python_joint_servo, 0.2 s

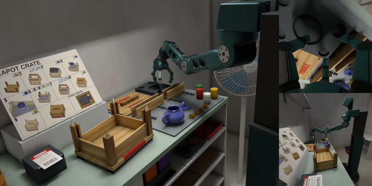R joints 13 63 44 19 -72 152, 713 -114 75, 0 0 -100, -97 -26 0, 89, tips 0 -53 153, 46 26 153, -46 26 152. Torso joints 609. Base. Camera -505 752 619, 81 -46 -37, -53 -84 -11
arm.servo_j([0.230, 1.103, 0.773, 0.324, -1.257, 2.652])
arm.gripper.move(0.089)
arm.move_thumb(0.000, -0.053, 0.153)
arm.move_index(0.046, 0.026, 0.153)
arm.move_middle(-0.046, 0.026, 0.152)
torso.move(0.609)
base.move(0.000, 0.000, 0.000)

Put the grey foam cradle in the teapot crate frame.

arm.servo_j([0.230, 1.106, 0.789, 0.323, -1.273, 2.658])
arm.gripper.move(0.090)
arm.move_index(0.046, 0.027, 0.153)
arm.move_middle(-0.046, 0.027, 0.152)
torso.move(0.597)
